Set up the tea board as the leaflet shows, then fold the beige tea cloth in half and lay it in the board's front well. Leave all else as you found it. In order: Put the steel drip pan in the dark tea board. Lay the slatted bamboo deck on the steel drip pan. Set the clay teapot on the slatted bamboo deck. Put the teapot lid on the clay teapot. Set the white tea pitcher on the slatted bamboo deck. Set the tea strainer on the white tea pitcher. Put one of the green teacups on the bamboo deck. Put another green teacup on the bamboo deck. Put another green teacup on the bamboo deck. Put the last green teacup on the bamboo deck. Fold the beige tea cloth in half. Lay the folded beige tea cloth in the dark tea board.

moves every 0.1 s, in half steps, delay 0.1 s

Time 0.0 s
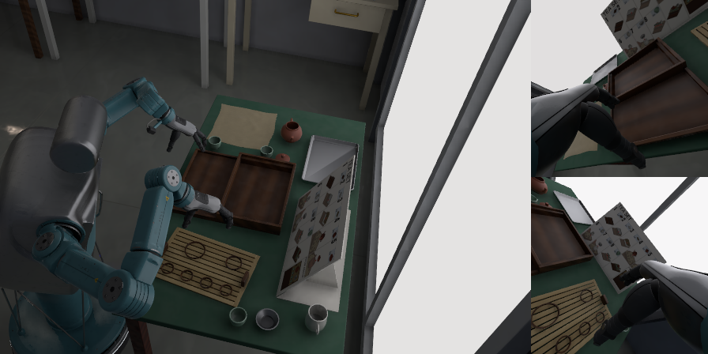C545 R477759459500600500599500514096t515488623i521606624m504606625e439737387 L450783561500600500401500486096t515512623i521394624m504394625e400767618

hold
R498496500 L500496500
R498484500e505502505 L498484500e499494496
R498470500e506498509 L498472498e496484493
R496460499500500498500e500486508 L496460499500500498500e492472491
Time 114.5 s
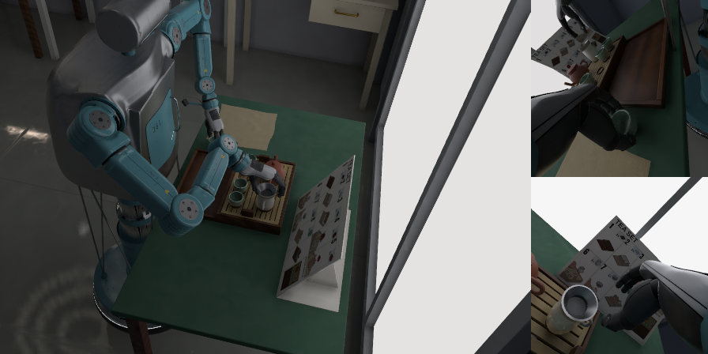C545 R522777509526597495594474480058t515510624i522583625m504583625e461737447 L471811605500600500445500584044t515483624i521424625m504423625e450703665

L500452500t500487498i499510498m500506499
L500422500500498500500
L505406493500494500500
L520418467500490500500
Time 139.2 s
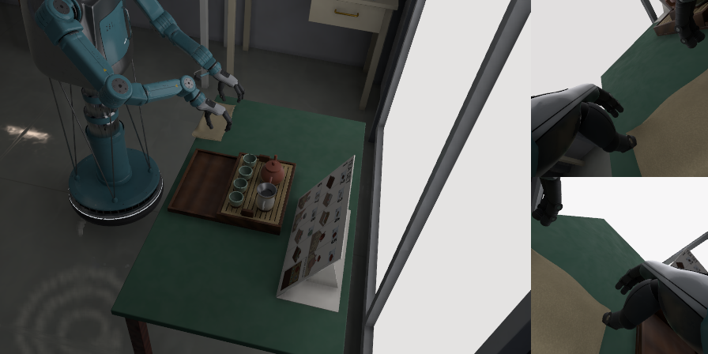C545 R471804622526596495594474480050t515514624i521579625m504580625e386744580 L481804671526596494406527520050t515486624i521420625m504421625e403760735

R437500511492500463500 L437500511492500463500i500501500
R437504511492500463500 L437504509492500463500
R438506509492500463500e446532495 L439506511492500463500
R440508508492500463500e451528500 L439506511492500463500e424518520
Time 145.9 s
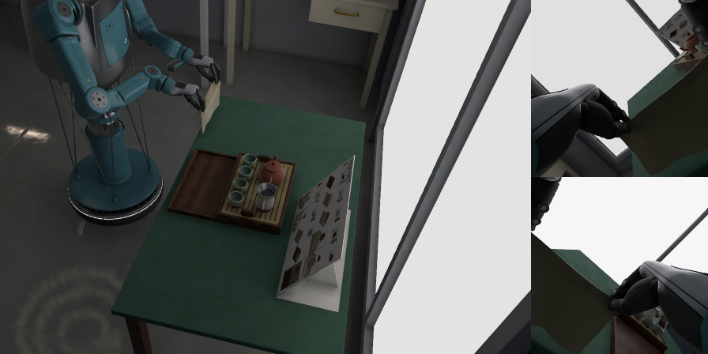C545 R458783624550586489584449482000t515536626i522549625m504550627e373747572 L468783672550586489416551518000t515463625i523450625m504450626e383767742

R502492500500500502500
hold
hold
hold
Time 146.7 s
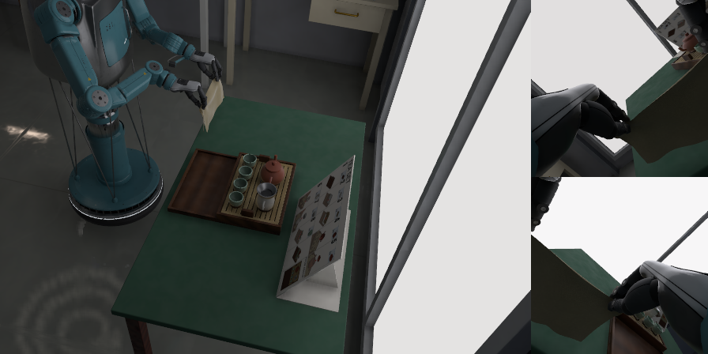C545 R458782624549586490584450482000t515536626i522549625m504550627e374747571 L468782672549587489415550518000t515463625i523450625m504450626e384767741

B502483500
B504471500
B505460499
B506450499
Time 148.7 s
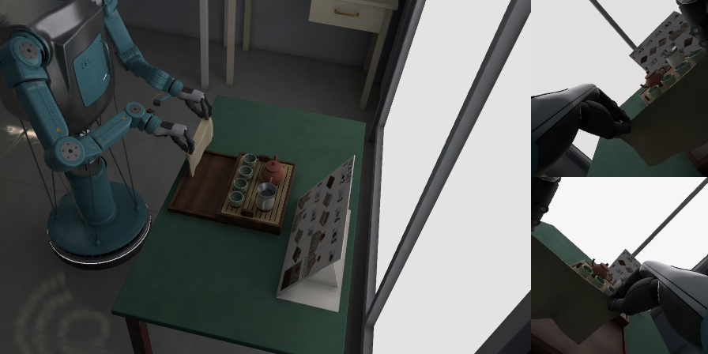C545 R453782559549586489584450481000t515536626i522549625m504550627e368747507 L463782607549587489415550518000t515463625i523450625m504450626e379767677

hold
R512500481500500502500 L512500481500500502500
R525500462 L524500460e539492470
R540500439501500504500 L539500441501500504500e560482453
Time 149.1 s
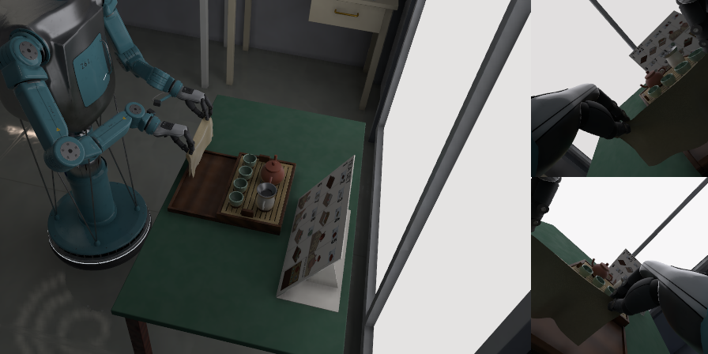C545 R455782556549587489585450481000t515536626i522549625m504550627e368745505 L465782604548587489415549518000t515463625i523451625m504450626e383766673

R550500426502498508500 L551500428501500506500e562478434
R556500423502498508500 L554500426502500508500e555474421
R556504427501500506500 L554504427501500506500e549470422
R556506433501500504500 L554506434501500504500e549464433
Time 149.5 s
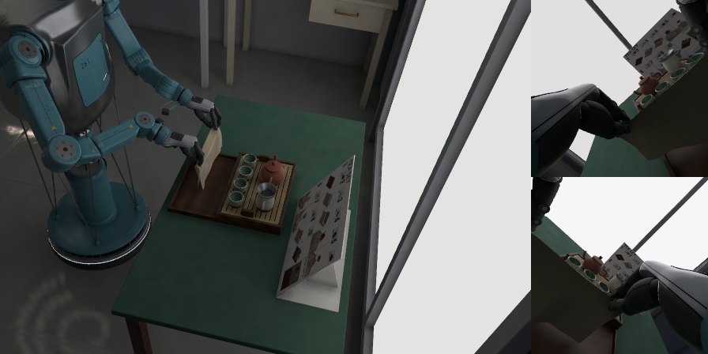C545 R467782539544589490587455481000t515536626i522549625m504550627e370738500 L477782587544589491413545519000t515463625i523451625m504450626e395761658

R553508440501500504500 L553508440501500504500e558454445
R550512445501500504500 L550512447501500504500e560448455
R544518454 L544518456501500504500e553448460
R517528474 L517530476500500500500e529470482
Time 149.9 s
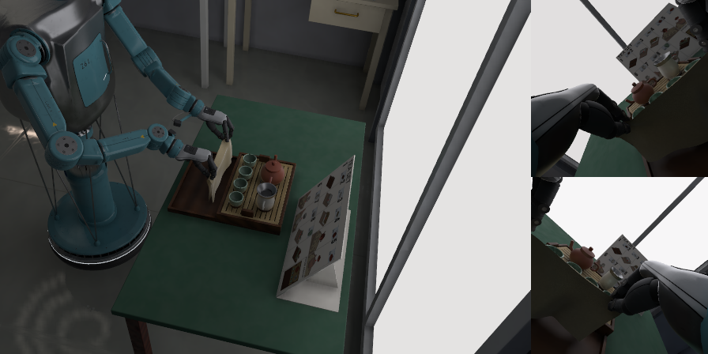C545 R477785528542590491588457481000t515536626i522549625m504550627e374735500 L487785576542591492411543519000t515463625i523451625m504450626e407750647

R487538495500500498500 L489538494e507496507
R466538505499500494500 L467540507497500496500e493514524
R459532509499500494500 L459534510497500495500e483522526
R457528509499500494500 L455530511499500494500
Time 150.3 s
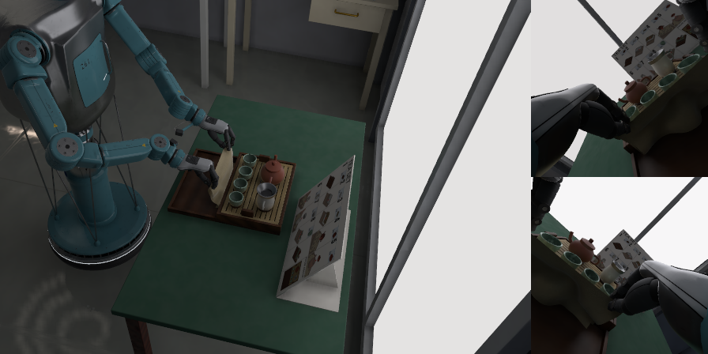C545 R473792527544589491587455481000t515536626i522549625m504550627e370740500 L483792575544589491412545518000t515463625i523451625m504450626e406752650

R455530509499500494500 L455530509499502496500
R455532509499500494500 L457532509499502494500
R459534509498500492500 L459534509498500492500
R463536508498500492500 L461536508499500494500
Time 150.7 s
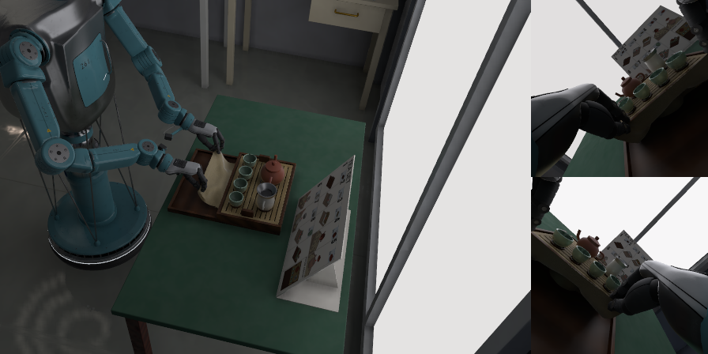C545 R463799530549587490585450482000t515536626i522549625m504550627e362745500 L473799577549587489415550518000t515463625i523451625m504450626e400757654

R465540507499500494500 L465540507499500494500
R469544506499500494500e478520511 L469544508498500492500
R473544506498500492500e482520514 L471544506498500492500
R476540503499500494500 L476540505499500494500
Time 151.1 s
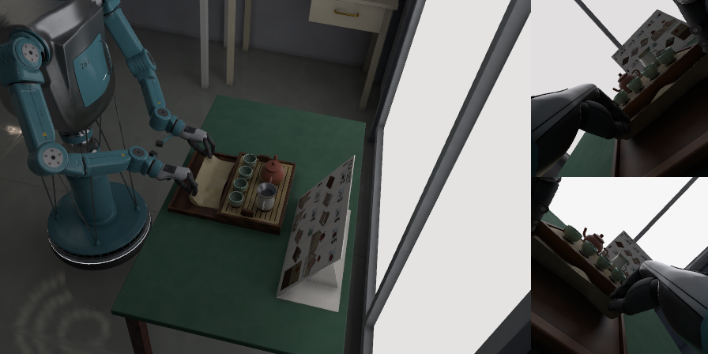C545 R456808531553584489582446483000t515536626i522549625m504550627e357749503 L466808579553584488418554518000t515463625i523451625m504450626e394761655

R480532502499500496500 L482532504499500496500
R490518502 L490518502
hold
hold
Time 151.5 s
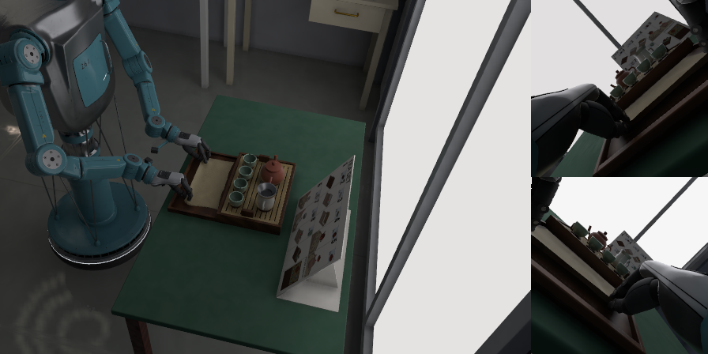C545 R454812532555583488581444483000t515536626i522549625m504550627e355752504 L464812579554583488419556517000t515463625i523451625m504450626e392761654

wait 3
L502502502
hold
L500502502
hold
hold
R498500500 L498500502
R498498500t501516495i499497498m500496497 L496498503t501488496i498507498m500502498
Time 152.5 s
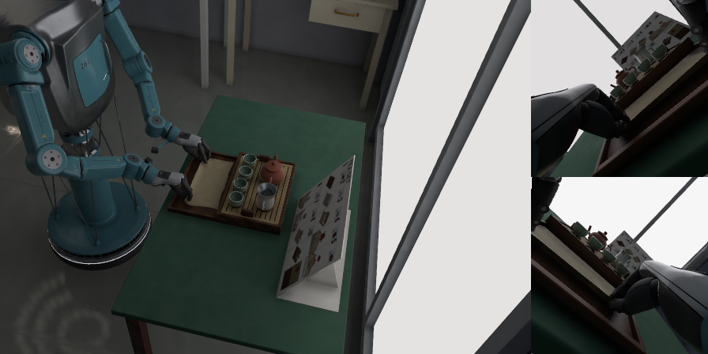C545 R454812532554583489581444483000t515536626i522549625m504550627e355752504 L464812580554583488419556517000t515463625i523450625m504450626e392761654

R496496501t500502498i499509501m499508499 Lt501500498i499493500m500491499
R496496499500500498500t500489498i500519501m500516499 L498496500t500512499i500482501m500483500
R494496499t500485499i500521501m500519499 L496494501t500515500i500479501m500480500
R493492504i500519499m500515500 L492492500t500514500i499483499
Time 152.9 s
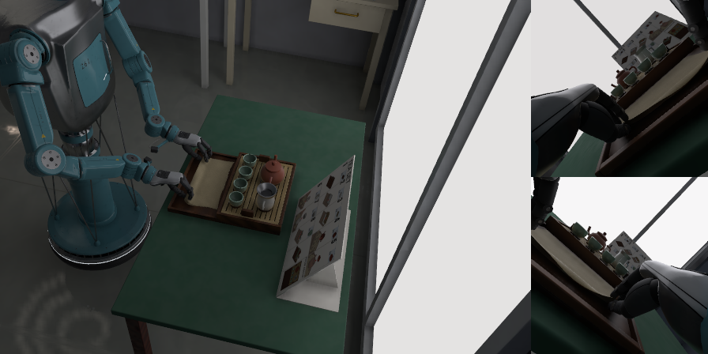C545 R452811532555583488581444483026t515526625i521567627m504567625e354751504 L463811580554583488419556517026t515473624i522432627m504432626e392762655

R485484505i500509499m500508500 L484486503502498500500t500509500i499493499
R476476505 L476478505t500506500e496504519
R471472506i500499499 L471472506500500500500t500502500
R471470506 L471470506
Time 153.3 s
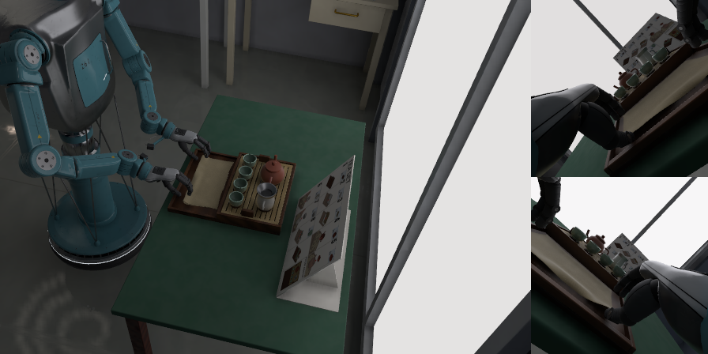C545 R448807533555583488581444483036t515521625i521572626m504572625e350750501 L459807581555583489419556517036t515479624i521428625m504428625e391763659

R467464507501500506500 L467464507501500504500t500499500
R463456508502500512500t500501500 L462456506502500510500
R459450509503500516500e491464465 L459450509503500516500
R459448509504500518500 L459446509504500520500
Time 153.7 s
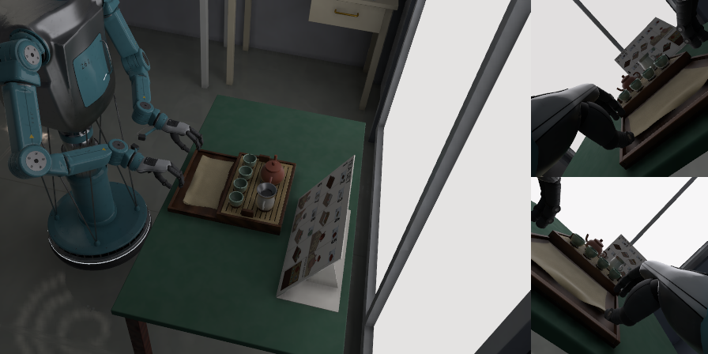C545 R439796535548587490585451482035t515522625i521571625m504572625e347744494 L449797583547588490414548518036t515479624i521428625m504428625e388764664

R469458506503500516500 L467456507503500516500
R478472504502500510500 L476470505502500510500
R490486502 L488486502
R496496501500500502500
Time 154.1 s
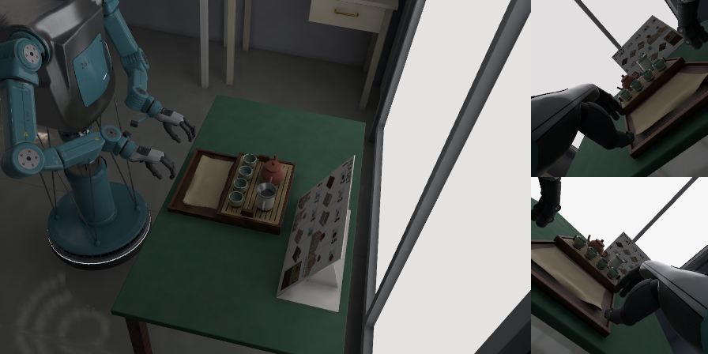C545 R434791536542590491588457481035t515522625i521571625m504572625e346740491 L445791584541591491411542519036t515478624i521428625m504428625e387765665

hold
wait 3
L500500498
hold
hold
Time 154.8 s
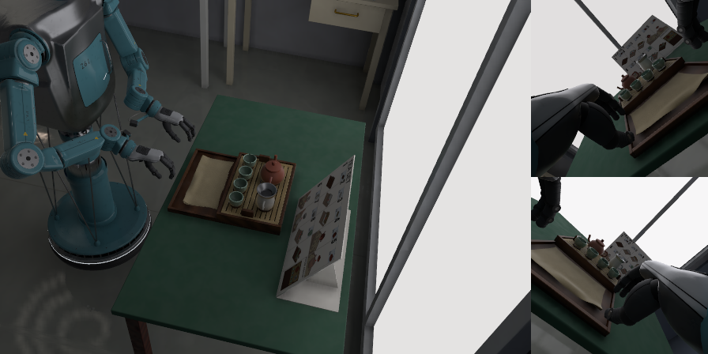C545 R434791536542590491588457481035t515522625i521571625m504572625e346740490 L445791584542591491411542519036t515478624i521428625m504428625e387765665

hold
hold
hold
hold
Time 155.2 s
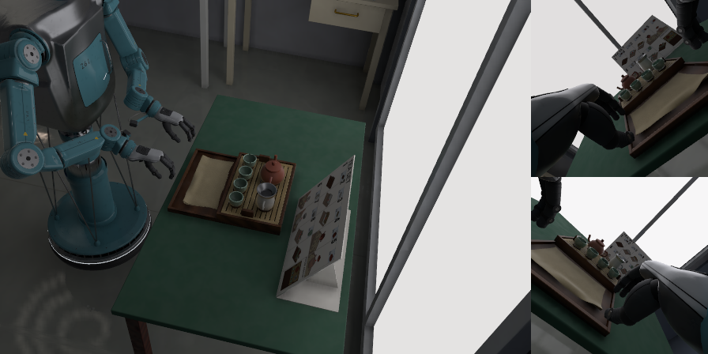C545 R434791536542590491588457481035t515522625i521571625m504572625e346740490 L445791584542591491411542519036t515478624i521428625m504428625e387765665

hold
hold
hold
hold
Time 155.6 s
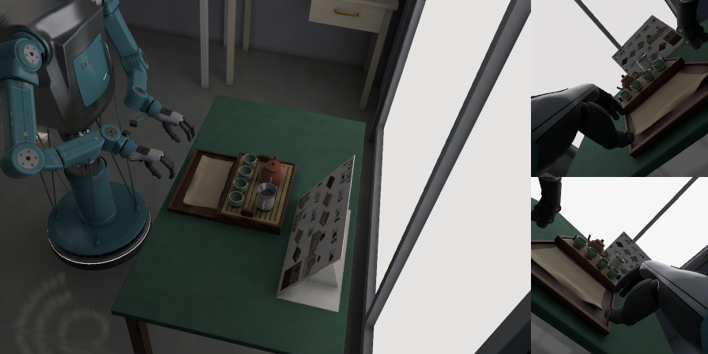C545 R434791536542590491588457481035t515522625i521571625m504572625e346740490 L445791584542591491411542519036t515478624i521428625m504428625e387765665

done
